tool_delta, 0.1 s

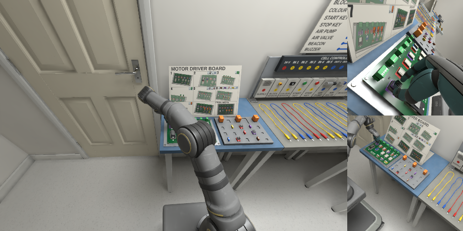R -10 502 498, 1 100 -1, 100 -1 2, 9, tips 13 24 104, 13 55 105, 6 37 58. Base. Camera 550, 0 67 74, 100 0 0

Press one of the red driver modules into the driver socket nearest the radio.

R494518468500500500501t500500501i499501500m500500502 B500500500
